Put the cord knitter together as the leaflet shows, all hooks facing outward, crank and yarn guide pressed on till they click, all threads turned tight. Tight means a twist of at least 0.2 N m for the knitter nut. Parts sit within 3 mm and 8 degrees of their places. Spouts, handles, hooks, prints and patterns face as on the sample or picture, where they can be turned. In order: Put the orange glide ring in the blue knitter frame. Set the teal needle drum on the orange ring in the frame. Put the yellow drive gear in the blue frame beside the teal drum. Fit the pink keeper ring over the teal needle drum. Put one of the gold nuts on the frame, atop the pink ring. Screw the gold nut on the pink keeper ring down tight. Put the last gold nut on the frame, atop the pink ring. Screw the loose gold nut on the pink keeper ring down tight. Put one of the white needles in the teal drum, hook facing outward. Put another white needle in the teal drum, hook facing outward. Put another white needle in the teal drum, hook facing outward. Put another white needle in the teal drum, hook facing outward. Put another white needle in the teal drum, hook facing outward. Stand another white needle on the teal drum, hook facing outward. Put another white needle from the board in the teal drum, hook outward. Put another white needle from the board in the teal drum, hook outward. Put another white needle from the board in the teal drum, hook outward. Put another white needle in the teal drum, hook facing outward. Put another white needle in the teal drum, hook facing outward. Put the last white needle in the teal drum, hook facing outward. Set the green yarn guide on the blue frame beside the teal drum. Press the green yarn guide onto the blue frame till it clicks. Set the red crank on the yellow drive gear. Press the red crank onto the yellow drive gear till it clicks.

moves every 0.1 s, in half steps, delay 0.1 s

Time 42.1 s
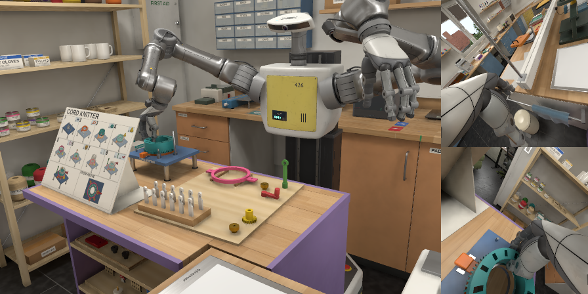C517 R428597609505600496422506562015t515532634i526563635m506564635r489547560e441507672 L582539442500600500485500599104t509510633i525388635m506387635r489387631e650525508

Ri500501500m500501500
R501498501t500500499i500502500m500501500
Rt500498499i500504500m500504500
Rm500503500
R501490501i500502500
R501476501t500500501i500501500r500498504
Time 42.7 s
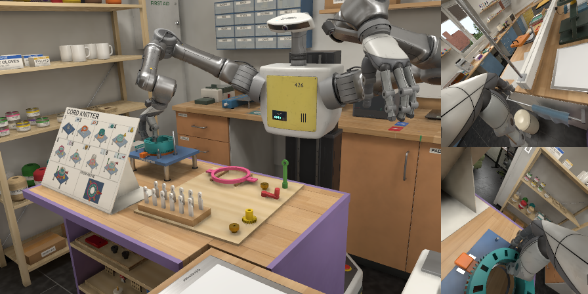C517 R428597609505600496422507562023t515529633i526568635m505569635r489547560e441507673 L582539442500600500485500599104t509510633i525388635m506387635r489387631e650525508

R501456501t500501501i500501501m501501500r500497507
R503440500t500502500r500497507
R512444490499496501500t500502500i499501500m501501500r500499506
R523466472499490501500r500500504
R539486446501482501500
